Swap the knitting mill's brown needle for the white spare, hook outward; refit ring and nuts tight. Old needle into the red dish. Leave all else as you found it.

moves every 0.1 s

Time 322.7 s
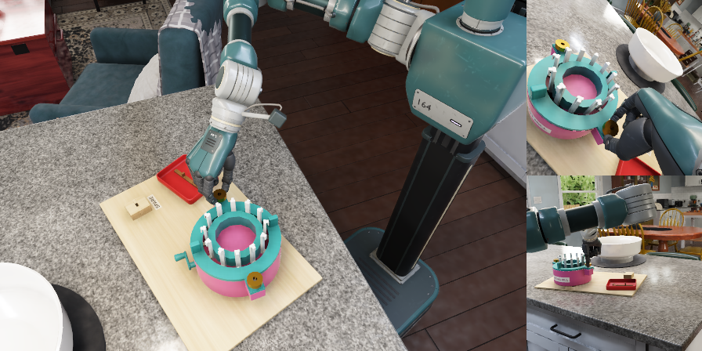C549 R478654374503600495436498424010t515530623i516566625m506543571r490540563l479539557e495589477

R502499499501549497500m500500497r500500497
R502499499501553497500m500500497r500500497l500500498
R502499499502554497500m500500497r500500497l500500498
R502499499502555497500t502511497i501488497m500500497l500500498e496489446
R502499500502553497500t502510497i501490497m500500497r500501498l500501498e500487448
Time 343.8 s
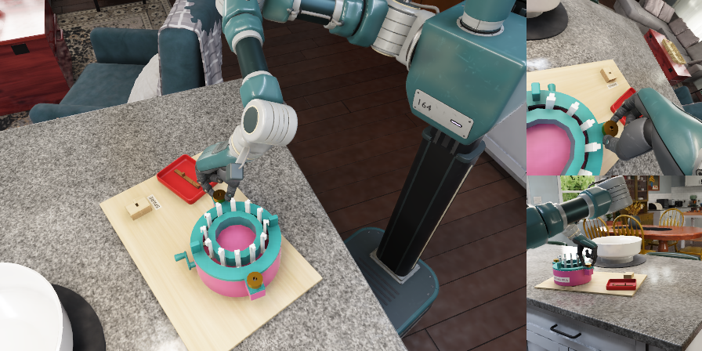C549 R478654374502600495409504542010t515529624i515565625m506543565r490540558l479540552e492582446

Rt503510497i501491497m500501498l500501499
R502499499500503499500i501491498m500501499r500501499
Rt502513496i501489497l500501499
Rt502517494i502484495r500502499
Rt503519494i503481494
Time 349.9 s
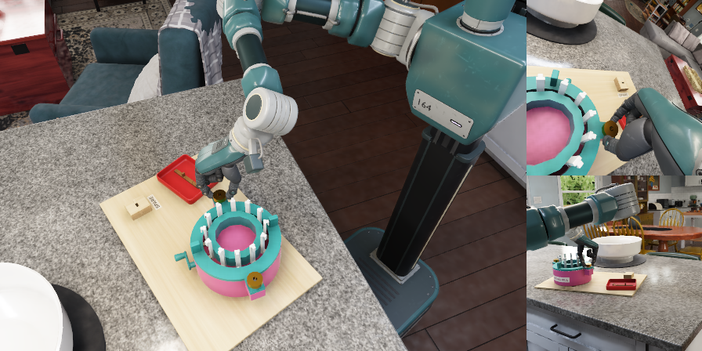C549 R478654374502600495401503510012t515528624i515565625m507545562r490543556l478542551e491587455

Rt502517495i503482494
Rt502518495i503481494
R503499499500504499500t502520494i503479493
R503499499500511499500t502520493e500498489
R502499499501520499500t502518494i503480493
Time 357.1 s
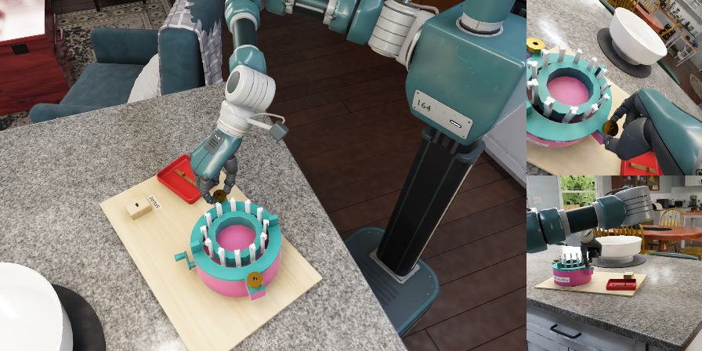C549 R478654374503600495422499438010t514530624i515566625m506543570r491540563l479539557e494590475

R502499500500517499500t504526490i504474490m500500497r500500497
R502499500501520499500m500500497r500500497l500500498
R502499500501519499500t504523491i503476490m500500497r500500497l500500498
R502499500500512500500t505522492i501477491m500500497l500500498
Rt507521493i502478492m500500497r499501498l500501498
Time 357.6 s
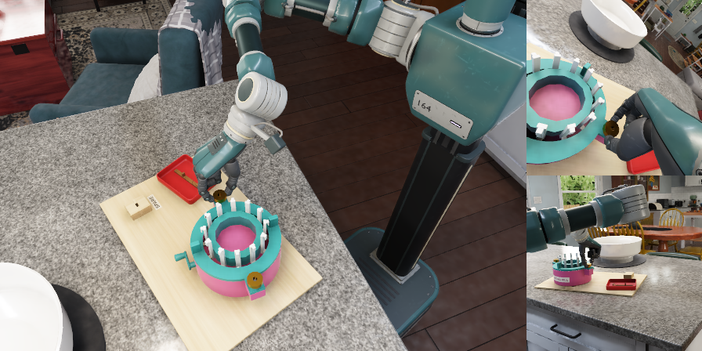C549 R478654374502600495408500462009t513530624i515565625m507543565r491540558l479540553e492589469

Rt507520493i504480493
Rt506519494i503481494m500501498l500501499
R502499500501502500500t505518494i502482494r500501499l500501499
R502499500501508499500t504519494i501481494m500501499
R502499500500515499500
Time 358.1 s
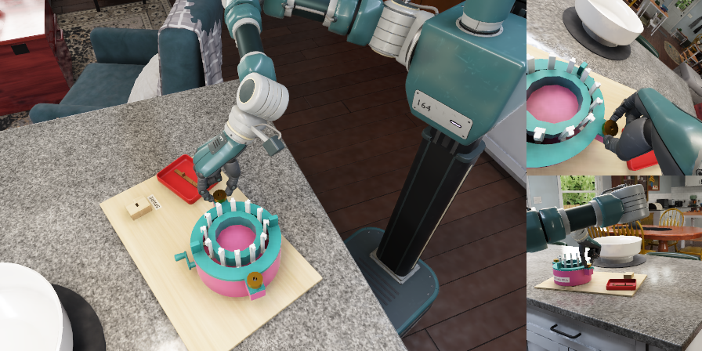C549 R478654374503600495405501468010t514530624i516566625m507545563r490541557l478541551e492589467

R502499500500519499500t505519494r500502499
R502499500501519499500t505518494i502482494
R502499500501512499500t506516495i502484495
Ri502485495
hold
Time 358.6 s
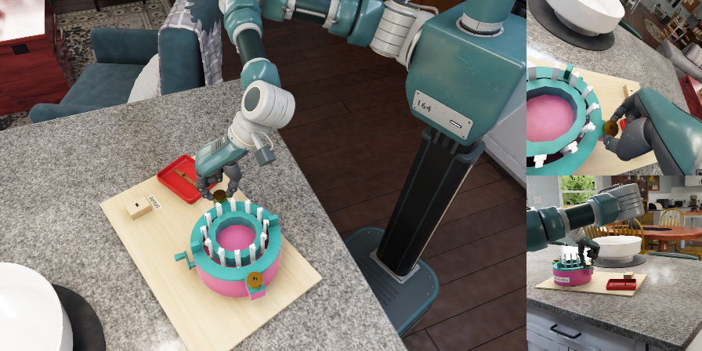C549 R478654374503600495401502489011t514530624i516566625m507545563r490543556l478541551e491588461

hold
R502499500500508500500t507520493i502480493
R502499500500516499500t507523492i503478492
R502499500501520499500t507524491i503477491
R502499498501519499500i503478492e499495481
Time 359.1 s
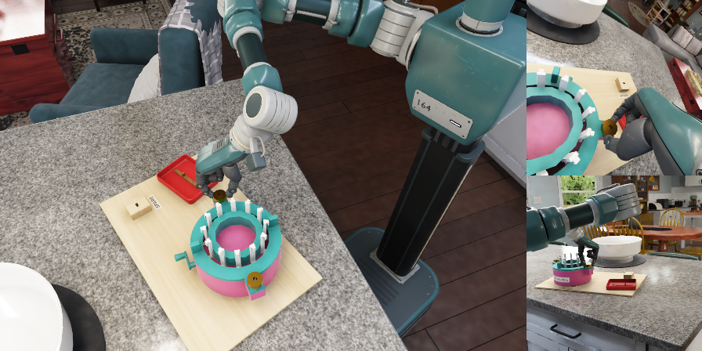C549 R478654374502600495400503509009t514530623i516564624m507545563r490543556l478541551e491588457

R502498498500512499500
R502498498500505500500
Rt510522492i503480493
hold
Rt510521493i503481494
Rt507513497i502488497
Rt501502500i500498500
Rt500499500i500500499
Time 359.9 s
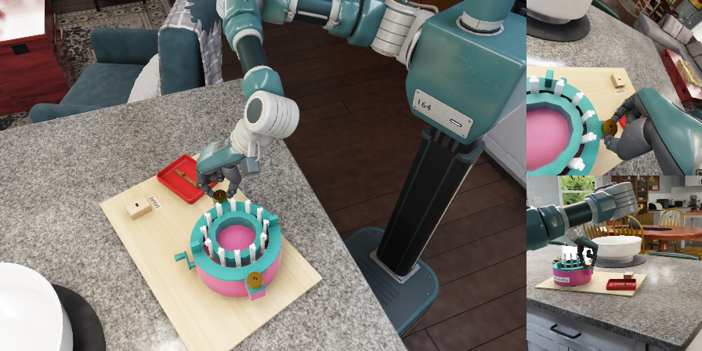C549 R478654374502600495401503517010t512530624i515566625m507545563r490543556l478541551e491586453

Rt500499500i500501500
Rt501498500i500501500
Rt501498500i500501500
R501499500t502490500i500507500m500499503r500499502l500499501
Rt502487500i500514500m500499507r500499504l500499503
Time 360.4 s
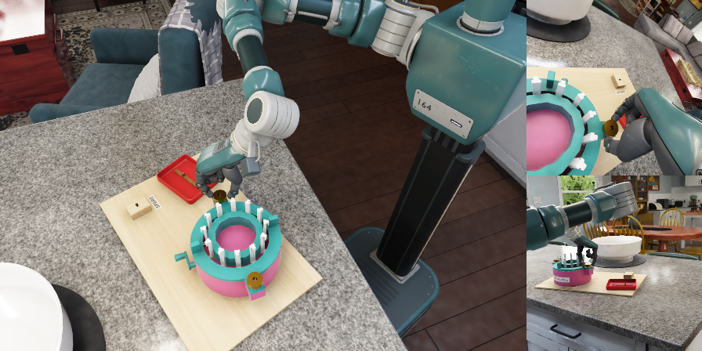C549 R478654374502600495401503517017t512525624i515570625m507544564r490542556l478541551e491586453

Rt502489500i500511500m500498507l501497504
Ri500504500m500500506r500499506l501499505
Rm500500504
Rm500501503r500499505l500500503
R502497500r500500502
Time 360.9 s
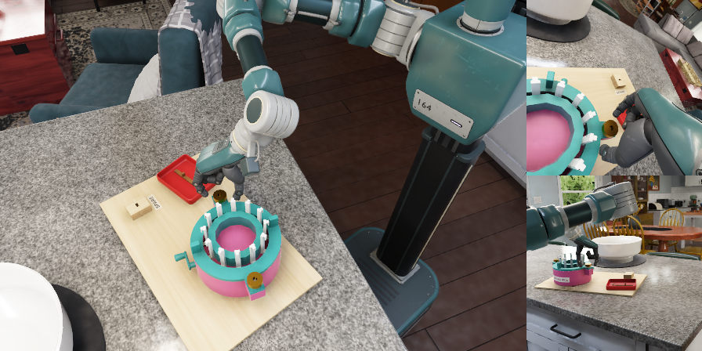C549 R478654374502600495401503517032t514514624i515580625m507543573r490541564l479539558e491586453

R501491500r500500502l500500502
R501482501m500500501
R501473503499501501500
R503468505496501504500
R505470507493501509500
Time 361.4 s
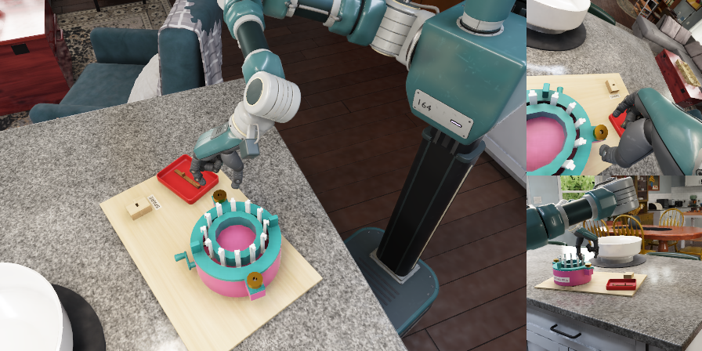C549 R478644375500600493402502517033t514514624i515580625m507544574r490541566l479539560e492583456

R506474510490501513500
R506476511489501514500
R506476511489501514500
R506477511489500514500
R506478509490500514500
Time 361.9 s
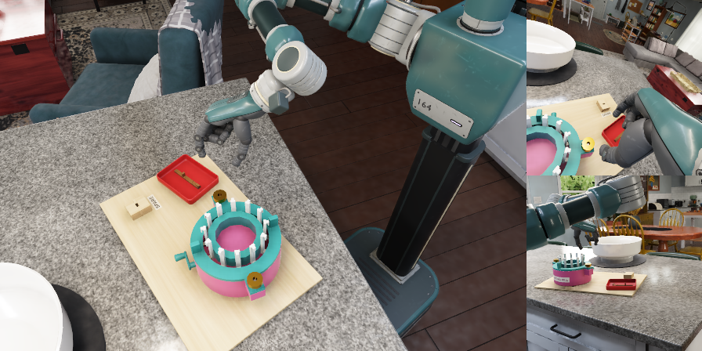C549 R479631380476594474404481520033t514514624i515580625m507544574r490541566l479539560e494581467

R505481509491499513500
R504484507493499511500
R504488506495499508500e503500511
R503492503496500505500e502498509
R502496501498500503500
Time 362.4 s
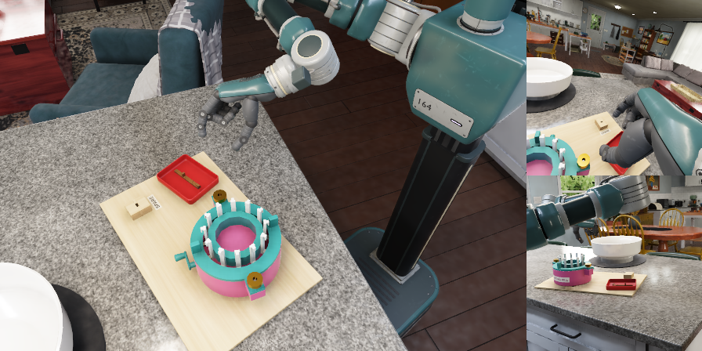C549 R480623383461585463408468522033t514514624i515580625m507544574r490541566l479539560e495581472

hold
hold
hold
hold
hold
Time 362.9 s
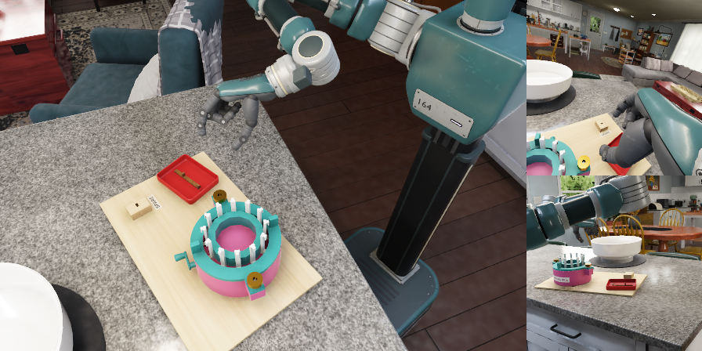C549 R480623383461584463408467522033t514514624i515580625m507544574r490541566l479539560e496580473

hold
hold
hold
hold
hold
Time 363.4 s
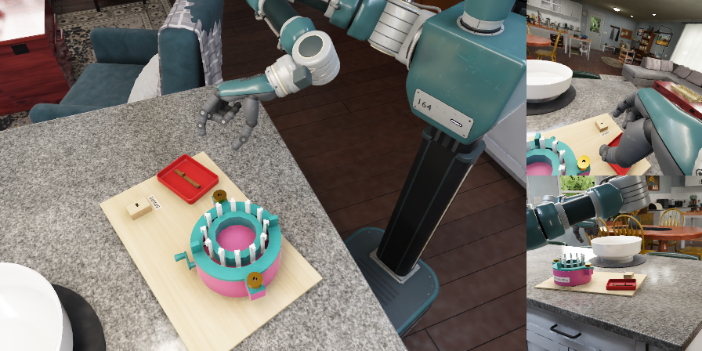C549 R480623383461584463408467522033t514514624i515580625m507544574r490541566l479539560e496580472

done
